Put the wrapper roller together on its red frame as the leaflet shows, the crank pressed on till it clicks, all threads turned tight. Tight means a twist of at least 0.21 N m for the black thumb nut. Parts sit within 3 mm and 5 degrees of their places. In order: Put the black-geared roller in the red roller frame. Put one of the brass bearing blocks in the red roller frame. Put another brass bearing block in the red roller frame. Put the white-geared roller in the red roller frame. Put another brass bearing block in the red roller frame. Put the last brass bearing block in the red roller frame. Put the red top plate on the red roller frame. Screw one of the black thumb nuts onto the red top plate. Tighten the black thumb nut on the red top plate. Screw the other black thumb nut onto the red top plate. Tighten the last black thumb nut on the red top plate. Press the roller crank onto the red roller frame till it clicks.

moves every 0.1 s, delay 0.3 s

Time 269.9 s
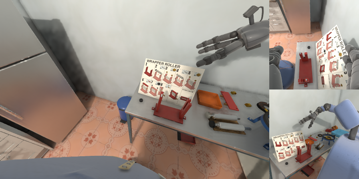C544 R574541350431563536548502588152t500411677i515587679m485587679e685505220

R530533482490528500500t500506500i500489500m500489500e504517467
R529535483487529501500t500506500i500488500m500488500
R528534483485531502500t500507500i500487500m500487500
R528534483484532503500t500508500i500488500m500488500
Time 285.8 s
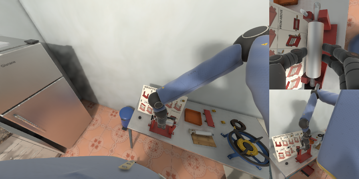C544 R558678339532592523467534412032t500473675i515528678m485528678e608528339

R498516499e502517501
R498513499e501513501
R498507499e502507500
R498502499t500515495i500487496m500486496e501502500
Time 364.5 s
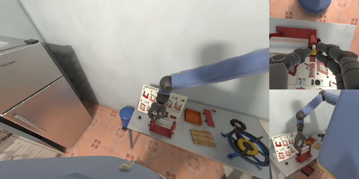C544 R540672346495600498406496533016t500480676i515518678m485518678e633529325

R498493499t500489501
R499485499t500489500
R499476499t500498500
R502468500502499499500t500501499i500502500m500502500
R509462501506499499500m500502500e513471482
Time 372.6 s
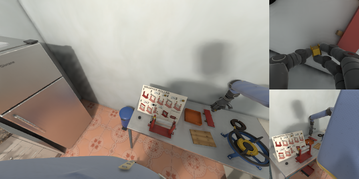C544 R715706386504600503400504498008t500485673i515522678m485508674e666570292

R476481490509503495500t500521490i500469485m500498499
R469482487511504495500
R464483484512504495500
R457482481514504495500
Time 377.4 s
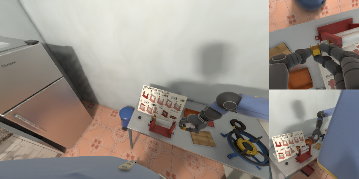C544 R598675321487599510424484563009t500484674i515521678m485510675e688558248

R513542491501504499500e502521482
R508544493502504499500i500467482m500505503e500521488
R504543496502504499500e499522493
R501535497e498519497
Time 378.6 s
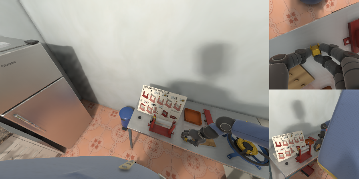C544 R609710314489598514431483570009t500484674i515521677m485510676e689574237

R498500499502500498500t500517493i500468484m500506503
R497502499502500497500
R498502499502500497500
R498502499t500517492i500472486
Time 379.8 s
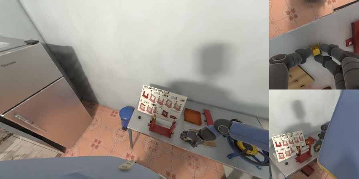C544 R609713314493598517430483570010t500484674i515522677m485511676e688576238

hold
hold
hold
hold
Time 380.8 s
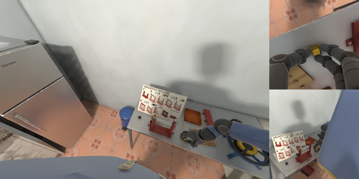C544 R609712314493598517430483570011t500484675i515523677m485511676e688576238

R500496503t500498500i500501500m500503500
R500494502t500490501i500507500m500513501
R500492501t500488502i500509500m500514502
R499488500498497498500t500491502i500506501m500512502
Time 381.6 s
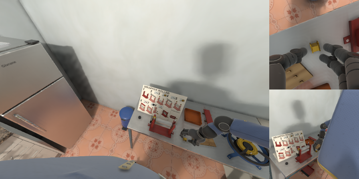C544 R609707316494599514427486567036t500471677i515531678m485526678e688573241

R495491498493488495500e493491530
R494494498494490495500
R494496498495492496500
R496497499497495498500
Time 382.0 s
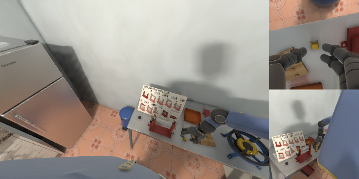C544 R608703316497600505417495555035t500471677i515528678m485528678e687571248

R498498499498498499500
hold
hold
R499505500500499500500
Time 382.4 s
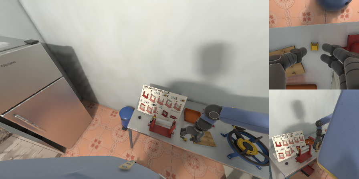C544 R607701315502600499412502547035t500471677i515528678m485528678e684569258

R499512501500497500500
R499517502
R499518501501499500500t500502500i500497500m500498500
R499515500t500506498i500496499m500496499
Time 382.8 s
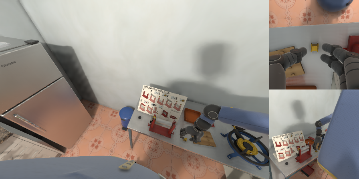C544 R607703315502600499411502545035t500471676i515528678m485528678e684569259

R499509499t500502500i500498500m500498500
R498504499t500508498i500495499m500494499
Rt500498501i500501501m500501501
Rt500506498i500495499m500495499
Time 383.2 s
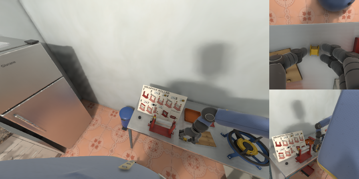C544 R607711315502600499410502544030t500474676i515526677m485526677e683574260

Rt500501501i500498501m500498501
Rt500503501i500496500m500496500
Rt500496502i500497501m500502501
Rt500499500i500500501m500499500
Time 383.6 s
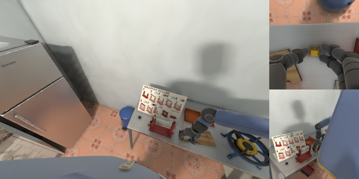C544 R607712315502600500410502544023t500478675i515523677m485522677e683575260

Rt500511495i500492497m500491497
Rt500525490i500482493m500480493
Rt500532484i500475489m500474489
hold
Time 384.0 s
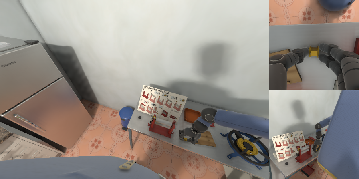C544 R607712315502600500410502544022t500477676i515521678m485521678e683575260

R499498500
Rt500529486
Ri500476490
hold
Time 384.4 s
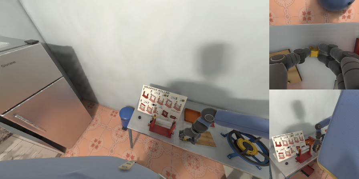C544 R607712315502600500410502544017t500480675i515520677m485520677e683575260

hold
R499498499
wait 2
R499487499500499500500e501491499
R499474499
R498459500500498500500
R496450500499497500500
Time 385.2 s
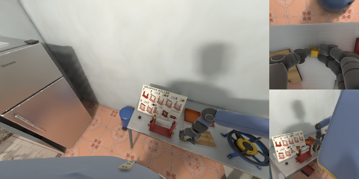C544 R607710315502600500410502543017t500480675i515520677m485520677e683573259

R493445503499497500500e504471498
R489446506499497501500e502469502
R482449509499497501500e497473511
R476452512499496500500e494475520
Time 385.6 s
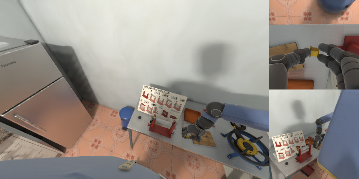C544 R606690316501600500408501540017t500480675i515520677m485520677e685562258

R470459517499496500500
R463465521500497501500e484477536
R458473522499497501500e478465545
R458479522499497501500e470456549
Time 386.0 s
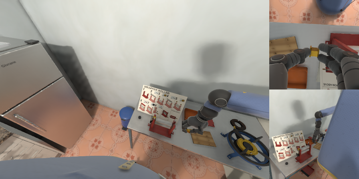C544 R599672320500600500407500536017t500480675i515520677m485520677e683554263

R468493517500498500500e477473536
R480505510500498500500e489497519
R491507503500499501500e498506505
hold
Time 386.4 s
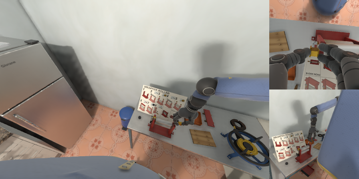C544 R582662329499600499405500532017t500480675i515520677m485520677e673538283

hold
hold
hold
hold
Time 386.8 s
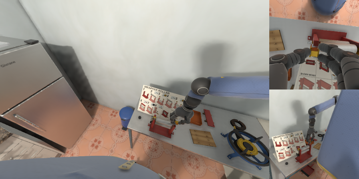C544 R579664331499600499405499531017t500480675i515520677m485520677e669537289

R498499500
R498499500
hold
hold
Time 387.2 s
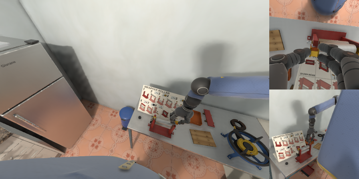C544 R579664331499600499405499531017t500480675i515520677m485520677e669537289

R498500500
R498502500
R498503500501500499500
R498504501
R498504501501500499500
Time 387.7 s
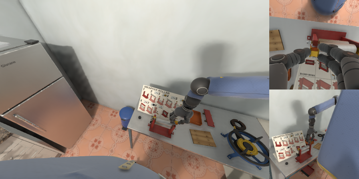C544 R579665331499600499405499531017t500480675i515520677m485520677e669538290

R499504500
R499504499501500499500t500528487m500475489
R499504499
R498504500
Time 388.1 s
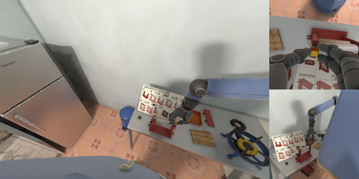C544 R578667332500600500405500531017t500480675i515520677m485520677e668539291

R498504500
R499504499
R499504499
R498504499t500527487i500477490
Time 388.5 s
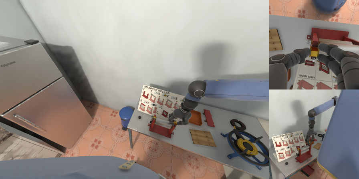C544 R579670332500600501405500531017t500480675i515520677m485520677e668541292

R498504499
R499504500
R499504500
R498503499
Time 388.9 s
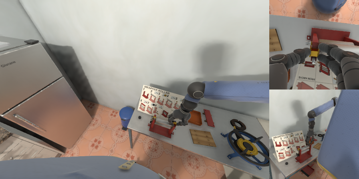C544 R579672332500600501405500531017t500480675i515520677m485520677e668543292

hold
hold
hold
R500499499
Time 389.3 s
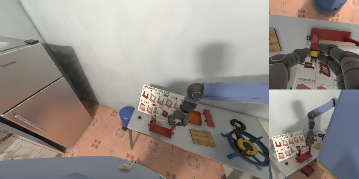C544 R579674332500600501405500531017t500480675i515520677m485519677e668545292

Rt500521491i500482493m500482493
Rt500507497i500494498m500493498
R500499499t500499500i500501500m500501500
Rt500498500i500502500m500502500
Rt500497500i500503500m500503500
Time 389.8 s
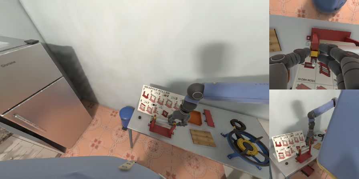C544 R579674332500600501405500531017t500480675i515520677m485520677e668545292

Rt500496500i500503500m500503500
Rt500497500
Rm500502500
Rm500502500
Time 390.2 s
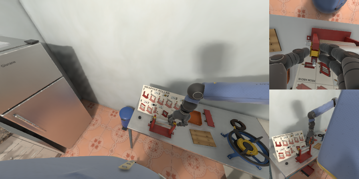C544 R579674332500600501405500531024t500476675i515524678m485523677e668545292

hold
hold
Rm500502501
hold
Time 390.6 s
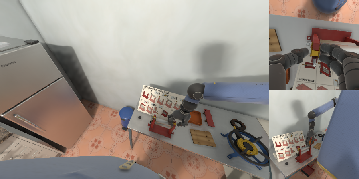C544 R579674332500600501405500531027t500475675i515525678m485524677e668545292

R499499499
hold
R499500499
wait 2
R499495499
R499488499e501491497
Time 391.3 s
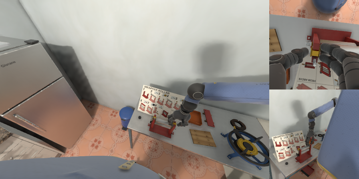C544 R579674332500600501405500531028t500475675i515525678m485525677e668545291

R498480499t500499500i500501500e501485496
R499473500501500500500t500495501i500505500m500504500e504482491
R506467501504500499500t500486501i500513500m500513500
R516465503509500497500t500481501i500518500m500518500
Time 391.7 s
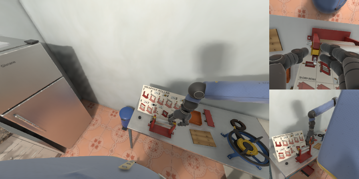C544 R579669331500600501405500531028t500475675i515525678m485526678e668540291

R529480507513500496500i500515500
R541496511515500494500t500491500m500509500
R547508513515500493500t500496500e524513456
R547514514515500493500e522517456
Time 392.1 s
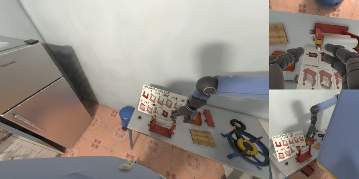C544 R587657334504599513405499531060t500458677i515541678m485541678e674534280

R546516514513500492500
R545517513511500492500
R545518513509500492500
R546518513507501493500e512519465
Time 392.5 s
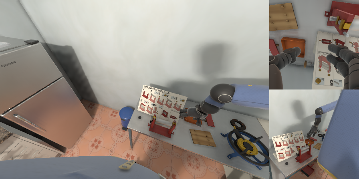C544 R605661340512594532405502531067t500454677i515544678m485544678e681538267

R547518514504501495500e511516469
R547518514502501496500e508513472
R547518515500500497500
R546517515497500499500
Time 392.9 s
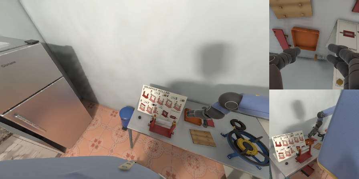C544 R626669346521589541406508532067t500454677i515544678m485544678e686546253

R547517515494501501500
R547516516493500502500e500502500
R547516516491500504500e498500508
R547515515490500506500
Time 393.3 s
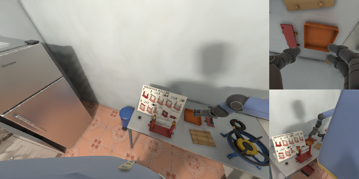C544 R649679354523590537406511532067t500454677i515544678m485544678e689551245

R546515515488500507500
R546517515487500508500
R544519516487501510500e488508541
R540521514487501510500
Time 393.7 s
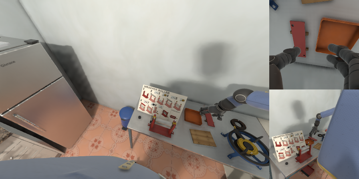C544 R668685360516595525405508530068t500454677i515544678m485544678e688550248

R528520510490500507500
R516519505493500505500
R507510501
hold
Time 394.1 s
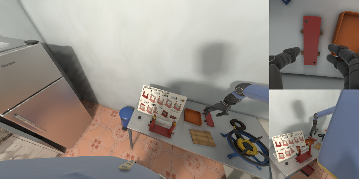C544 R687697366500600504405499530068t500454677i515544678m485544678e681555267

hold
hold
R498505500
R497511500
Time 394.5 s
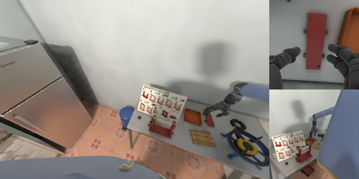C544 R689699366498600501405498530068t500454677i515544678m485544678e679558271

R497514500499501500500
R497515500
R497517499
R498516499
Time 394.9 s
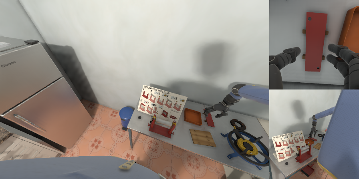C544 R689703367498600501405498530068t500454677i515544678m485544678e679559272

R498511499t500506499i500496500m500496500
R498507499t500502500i500498500m500498500
Rt500508499i500494500m500494500
Rt500499500i500500501m500499500
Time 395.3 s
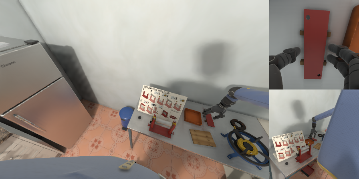C544 R689711366498600500405498531067t500454677i515544678m485544678e677564274

Rt500503500i500496500m500497500
R499498499t500504501i500495500m500495500
hold
Rt500504500i500495500m500495500
Rt500505499i500495499
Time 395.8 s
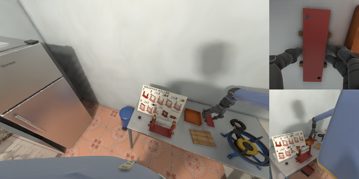C544 R689712366498600500405498531058t500459676i515540678m485540678e677566275

Rt500519495i500486497m500487497
Rt500531489i500476493m500477493
Rt500534487i500473492m500474492
Rt500534487i500472491m500473492
Ri500472492
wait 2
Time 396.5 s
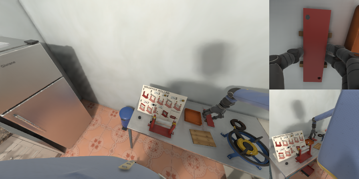C544 R689712366498600500405498531049t500464676i515536678m485536678e677566275

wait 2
R499497500
R499496500
hold
R499497499
hold
R499496499
R499486499500499500500e499493502
R499473500500497500500e501486499
R498457500500493500500e503478496
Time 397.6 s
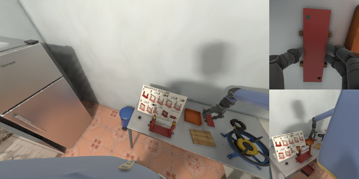C544 R689712366498600500405498531049t500464676i515536678m485536678e677566275

R498446499500489500500e504470495
R498441500500488500500
R498443499500487500500
R499443500499487500500
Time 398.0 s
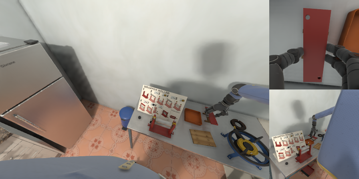C544 R689696366498600501402498521049t500464676i515536678m485536678e679555271

R499443500499487500500e498469499
R495443500499487500500
R491443498499488500500
R481445497499487500500
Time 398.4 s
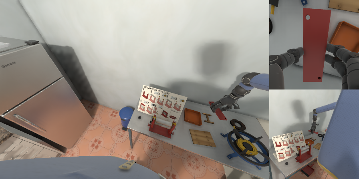C544 R689675367498600500400498504049t500464676i515536678m485536678e681544267

R471452495499487500500e497475497
R460463494499487500500e496479500
R452473494499487500500e496485502
R446485493499487500500e497492503
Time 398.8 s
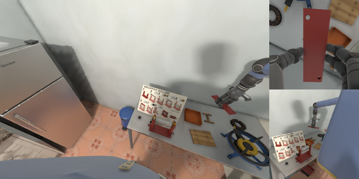C544 R681649365499600500402499482049t500464676i515536678m485536678e681527262

R444493492499487501500e497495505
R444497491499487501500e496497508
R444499491499487501500e495498511
R444500491500488501500e495499512
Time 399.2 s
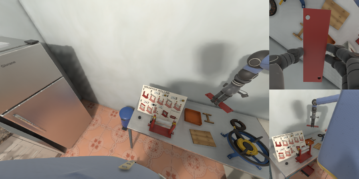C544 R660642362499600499407499463049t500464676i515536678m485536678e680521262

R443499492500487501500e494499514
R444499491499487501500e492499517
R445499491499488501500e491500519
R444499491500488501500e490499520
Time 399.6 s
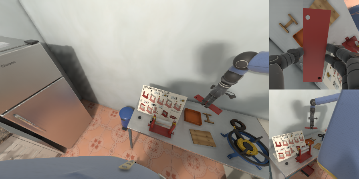C544 R636643359499600499416499446049t500464676i515536678m485536678e677520267

R444499491500487501500e488498522
R444499491499487501500e486498525
R445499492499487501500e485499526
R445500492500487501500e483499527
